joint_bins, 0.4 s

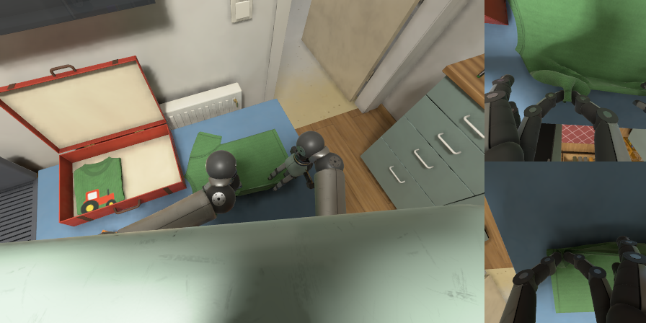R joints -5 -7 13 102 -46 -98 -74, 411 -224 63, -1 0 -100, -28 96 1, 1, tips 0 -14 146, 23 84 142, 0 4 147, -23 84 142. L joints 13 15 -68 108 62 -108 113, 349 29 114, 3 1 -100, 29 -96 0, 1, tips 0 14 146, 23 -84 142, 0 -5 148, -23 -88 141. Torso joints 845. Base. Head -5 64. Camera 116 -6 830, 44 -4 -90, -8 -100 0

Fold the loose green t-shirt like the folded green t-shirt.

128 128 128 127 128 128 128 0 128 128 128 128 128 128 128 128 128 128 128 128 128 128 128 128 128 128 128 1 128 128 128 128 128 128 128 128 128 128 128 128 128 128 128 128 128 128
